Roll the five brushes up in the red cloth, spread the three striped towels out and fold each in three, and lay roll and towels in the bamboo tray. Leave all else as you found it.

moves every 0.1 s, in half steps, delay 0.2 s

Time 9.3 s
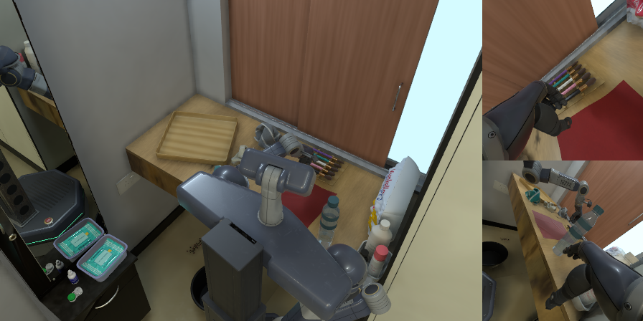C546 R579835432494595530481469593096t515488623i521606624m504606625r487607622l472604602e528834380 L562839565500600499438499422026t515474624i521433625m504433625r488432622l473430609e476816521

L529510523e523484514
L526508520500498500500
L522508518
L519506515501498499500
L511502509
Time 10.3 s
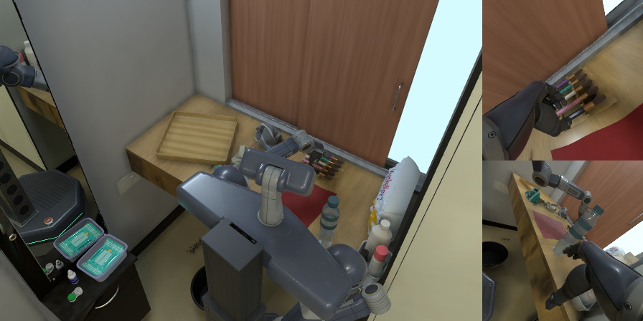C546 R579835432494595530481469593096t515488623i521606624m504606625r487607622l472604602e528834380 L573844575500600500440500420027t515474624i521432625m504433625r488432622l473430609e487811525

hold
L499498496
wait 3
L497504497507500496500t500498500i500501500m500501500r500502500l500502500
L497508494515500489500t501487497i500506499m500504499
L498510491516500488500t500497500i500501500m500501500r500502500l500502500
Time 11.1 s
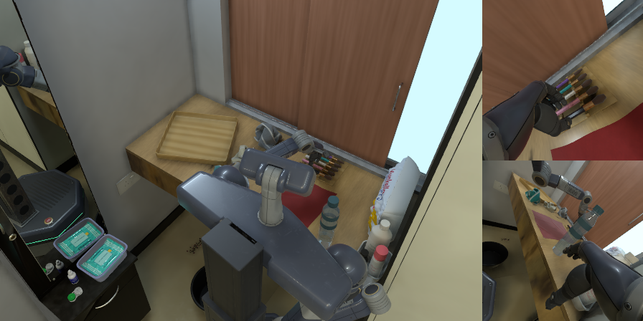C546 R579835432494595530481469593096t515488623i521606624m504606625r487607622l472604602e528834380 L573844575500600501440501420027t515474624i521432625m504433625r488432622l473430609e485812524

L496512493516500488500t501486496i500507498m500504498
L496512493518500487500t499505501i500498500m500499500
L496512493518500487500t500495499i500504500m500502500
L498512491516500488500t501489497i500506499m500504500
L499512493515500489500t502485495i500509498m500505499
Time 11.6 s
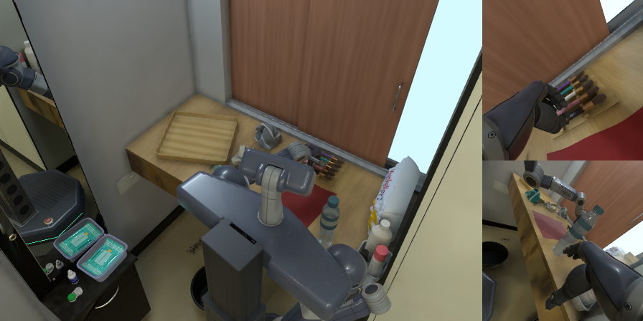C546 R579835432494595530481469593096t515488623i521606624m504606625r487607622l472604602e528834380 L573847574511598515441518421011t516463622i521438624m504436624r488434622l472432609e480820518

L499514496510500493500t499509503i500496501m500498501e488514481
L497516497503500497500m500496501
L499516499t499515504
L500516497t500506501
L500512497
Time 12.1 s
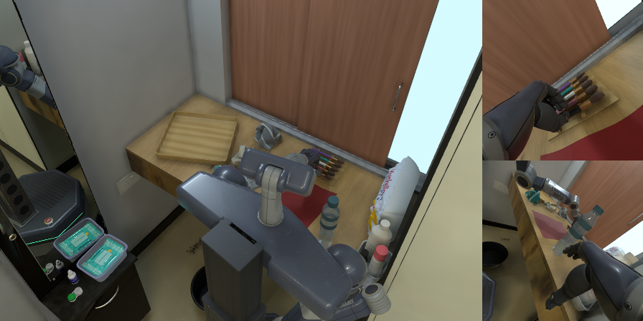C546 R579835432494595530481469593096t515488623i521606624m504606625r487607622l472604602e528834380 L572851574518595525443531424017t515468624i521437625m504436625r488434622l472432609e477826511

L499508499
L499506499
L499506499
L500506500
L500506497
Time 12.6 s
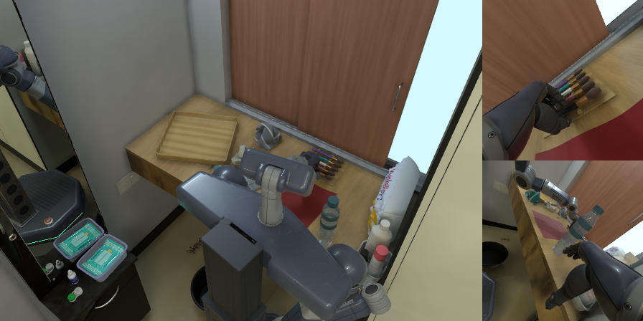C546 R579835432494595530481469593096t515488623i521606624m504606625r487607622l472604602e528834380 L572854574518595525443531424021t515471624i521436625m504435625r488434622l472432609e477826510

L500502497
hold
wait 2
L500498500t500498500r500505500l500505500
L503498503t500494499i500503500m500501500r500506500l500506500
Lt500496500m500503500r500503500l500503500
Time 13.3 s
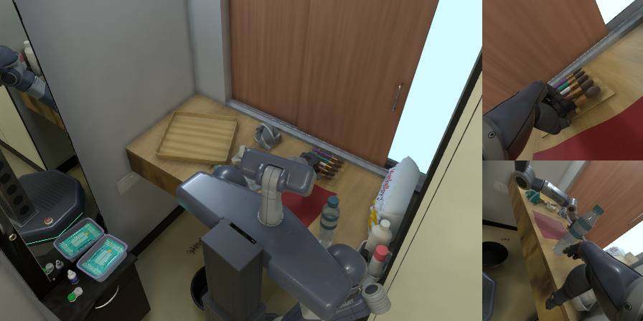C546 R579835432494595530481469593096t515488623i521606624m504606625r487607622l472604602e528834380 L573855574518595525443531424021t515471624i521435625m504435625r488435622l472433609e477827510

Lt500495500i500505500m500505500r500505500l500506500
Li500505500m500505500r500505500l500506500
Lt500501500i500501500m500505500r500505500
L499498499m500505500r500500499l500506500
Lt500497499i500502499m500500499r500501499l500502500
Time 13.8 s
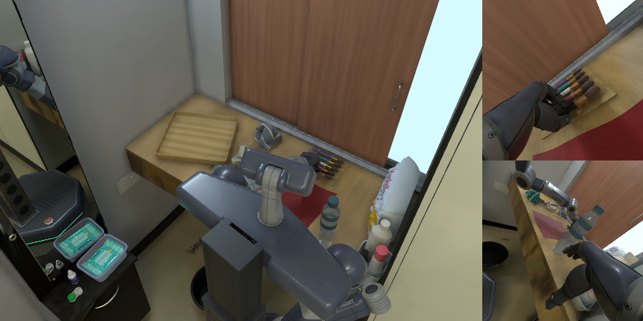C546 R579835432494595530481469593096t515488623i521606624m504606625r487607622l472604602e528834380 L573855574518595525443531424012t515467625i521439626m504440625r487442622l472442609e477826510

Lt500490498i500505499m500500499
Lt501485496i500508498m500501499
Lt501483495i499509498m500504499
Lt501485495i499509497r500502499
hold
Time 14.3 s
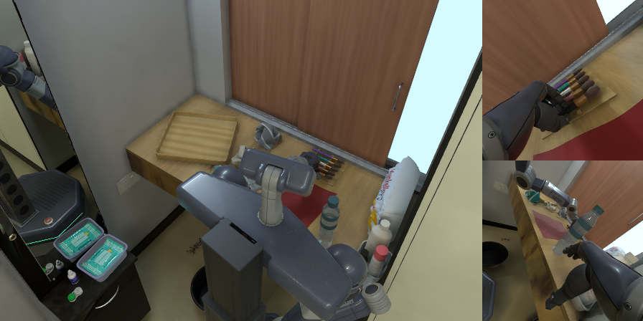C546 R579835432494595530481469593096t515488623i521606624m504606625r487607622l472604602e528834380 L573855574518595525443531424011t515466624i521440626m504440625r487442622l472445609e477826510

Lm500504498
Li500510497
hold
hold
L499488496
L497478494
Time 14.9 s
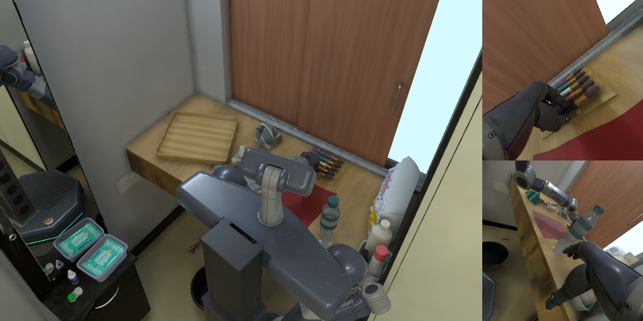C546 R579835432494595530481469593096t515488623i521606624m504606625r487607622l472604602e528834380 L573855574518595525443531424010t515466624i521440626m504441625r487442621l472445609e477826510

L493472493
L489468485
L481468474
L474474462e477510483
L466482453497500503500
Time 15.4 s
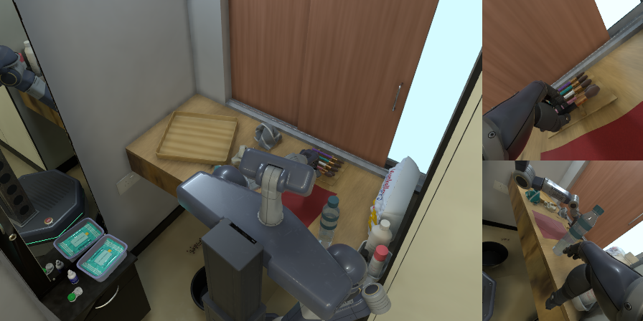C546 R579835432494595530481469593096t515488623i521606624m504606625r487607622l472604602e528834380 L570848571518595525443531424010t515466624i521440626m504441625r487443621l472445609e475827509

L461490449496500504500
L460498447494500505500
L459502446494500505500
L459504446493500504500e478518455
L457506444491500505500
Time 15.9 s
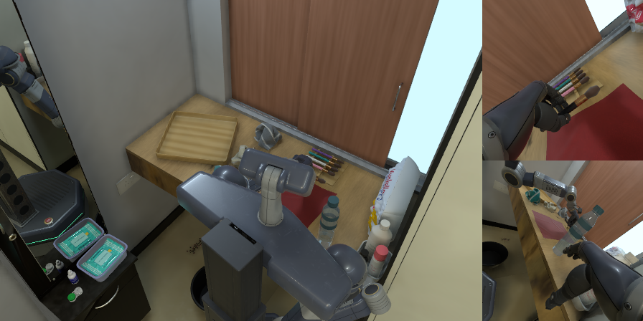C546 R579835432494595530481469593096t515488623i521606624m504606625r487607622l472604602e528834380 L560846557516596521443527423010t515466624i521440626m504441625r487443621l472445609e469832499

L456508445493502507500
L457506447494502505500
L459504446494500505500e490518439
L459506446493500507500e492514440
R499500499 L461508449493500507500e487508447
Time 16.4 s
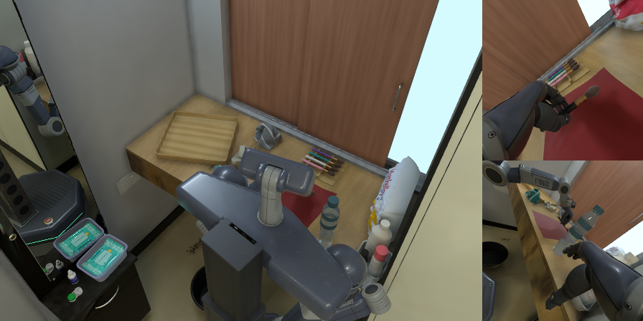C546 R579835432494595530481469593096t515488623i521606624m504606625r487607622l472604602e528834380 L549847544512598516441520422010t515466624i521440626m504441625r487443621l472445609e465837486

L467508454494500505500t500486495i499510496e463492477
L471512462e440478506
L476518468e434470517
L481522474e442468520
L487522480497500500500e454470520
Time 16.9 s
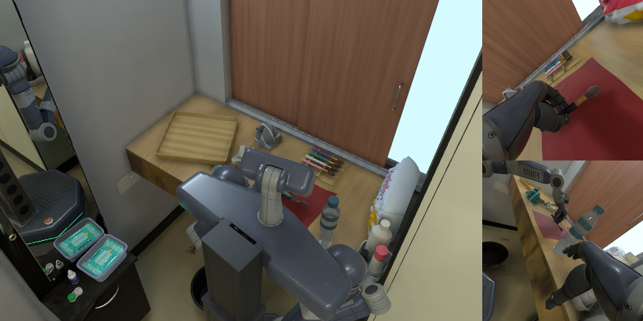C546 R579835432494595530481469593096t515488623i521606624m504606625r487607622l472604602e528834380 L540851531508599512441515421010t515466624i521441625m504441625r487443621l472445609e453835477

L494514487e475482514
Le493492507
hold
hold
L499504499499504499500
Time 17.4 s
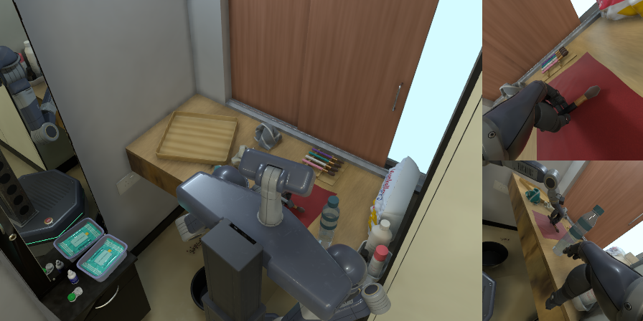C546 R579835432494595530481469593096t515488623i521606624m504606625r487607622l472604602e528834380 L538854528509599511441514421010t515466624i521441625m504441625r487443621l472445609e446830480

L500510500497508497500e478482514
L500512500496510496500e473476524
L501510499496510496500e475476523
L501506499e484480518
L501504499e489486515
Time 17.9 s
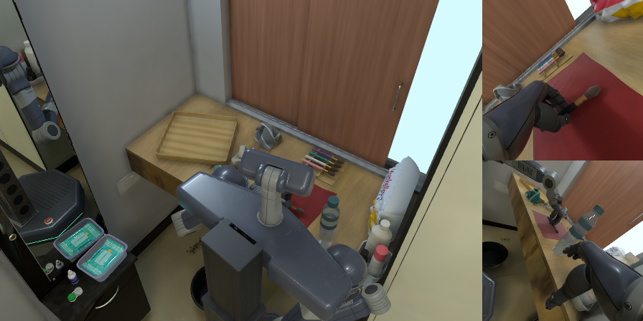C546 R579835432494595530481469593096t515488623i521606624m504606625r487607622l472604602e528835380 L538856528512599507436513424010t515466624i521441625m504441625r487443621l472445609e441826484

L500504497e491488514
Le491488514
hold
L499500499
hold
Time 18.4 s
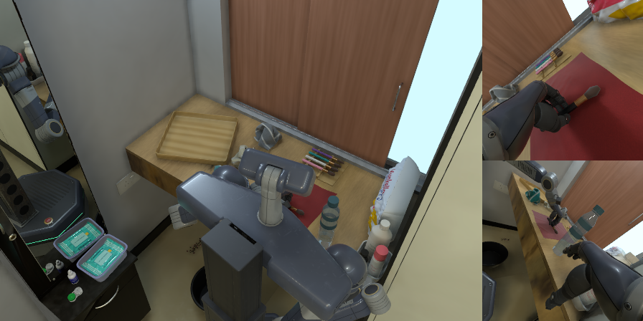C546 R579835432494595530481469593096t515488623i521606624m504606625r487607622l472604602e528834380 L539857528512599507436513425010t515466624i521441625m504441625r487443621l472445609e439823488

hold
Lt500489497i500507498m500502499
Lt500496499i500502499m500501500r500501500
Lt500501500i500499500m500499500r500499500l500499500
Lt500502500i500498500m500498500r500498500l500497500
Lt500503500i500497500m500496500r500496500l500496500
Lt500504500i500496500m500496500r500495500l500495500
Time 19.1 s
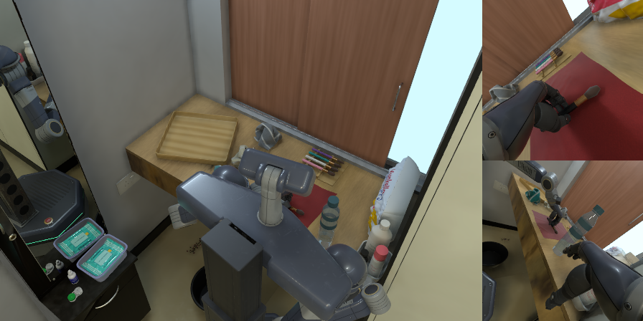C546 R579835432494595530481469593096t515488623i521606624m504606625r487607622l472604602e528834380 L539857528512599507436513425013t515468625i521439626m504440625r487442621l472444609e439823488

Lr500495500l500495500
Lt500502500m500498500r500496500l500493500
Ll500493500
hold
hold
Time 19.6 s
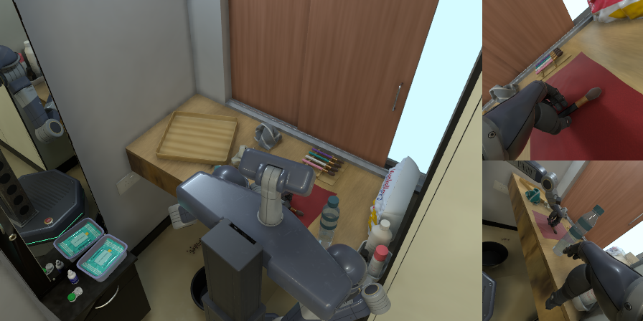C546 R579835432494595530481469593096t515488623i521606624m504606625r487607622l472604602e528834380 L539857528512599507436513425021t515472625i521435626m504436625r487436621l472436609e439823488

hold
hold
L501492499e497494511
L501482499e497488524
L501470499e495482534
L503462503e501484531
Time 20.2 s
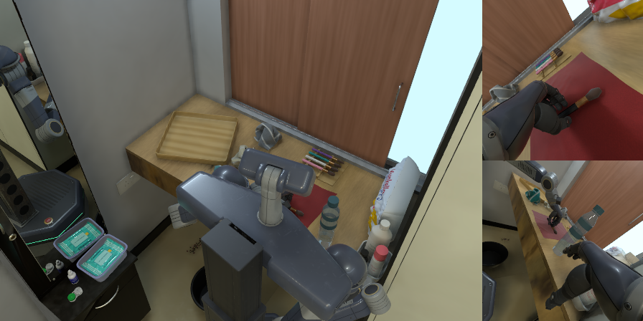C546 R579835432494595530481469593096t515488623i521606624m504606625r487607622l472604602e528834380 L539857528512599507436513425021t515472625i521435626m504436625r487435621l472432609e439822489

L501472501
L501490499
hold
hold
L517486522
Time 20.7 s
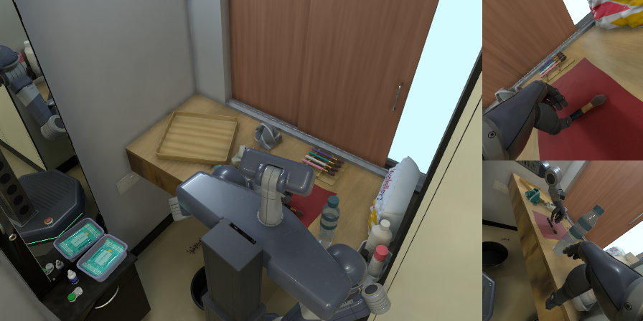C546 R579835432494595530481469593096t515488623i521606624m504606625r487607622l472604602e528834380 L539850529512599507436513425021t515472625i521435626m504435625r487435621l472432609e439819494

L533474546501500499500
L540478553504500499500
L540484553506498497500
L541490552507496496500e539496540
L539496551507496496500
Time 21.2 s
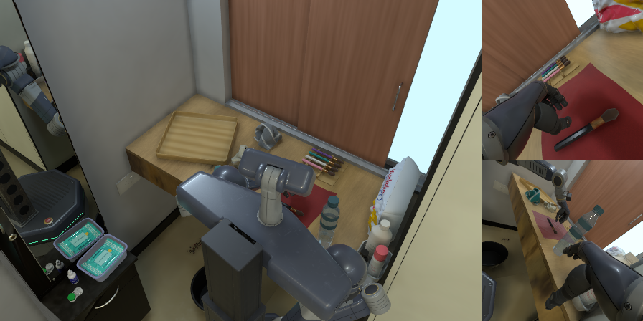C546 R579835432494595530481469593096t515488623i521606624m504606625r487607622l472604602e528834380 L546846539513599509436515425021t515472625i521435626m504435625r487435621l472432609e449820504

L539498551507498496500
L539496551507498496500
L539496551507496496500
L539498551507496496500e535490530
L539498551509498498500e535486530
